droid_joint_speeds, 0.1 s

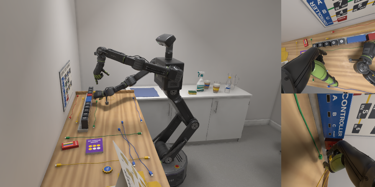R joints 53 8 -62 57 -17 -88 36, 640 -221 40, 1 -78 -63, 99 -9 13, 13, tips 15 27 124, 15 67 125, 6 44 74, -10 40 66, -21 39 59. L joints 107 2 -90 32 92 -100 53, 604 64 325, -44 -19 -87, -80 -35 49, 71, tips 15 12 123, 15 -105 124, 6 -44 75, -10 -40 67, -21 -39 60. Torso joints 440. Base. Camera 709 1628 781, -25 -90 -35, -97 25 3

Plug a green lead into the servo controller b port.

[-0.02, -0.01, 0.00, -0.15, -0.02, 0.13, 0.06, 0.86, 0.000, 0.000, 0.000, 0.000, 0.000, 0.000, 0.000, 0.000, 0.000, 0.000, 0.000, 0.000, 0.000, 0.000, 0.000, 0.00, 0.00, 0.00, 0.00, 0.00, 0.00, 0.00, 0.26, 0.000, 0.000, 0.000, 0.000, 0.000, 0.000, 0.000, 0.000, 0.000, 0.000, 0.000, 0.000, 0.000, 0.000, 0.000, 0.000, 0.000, 0.000, 0.00]
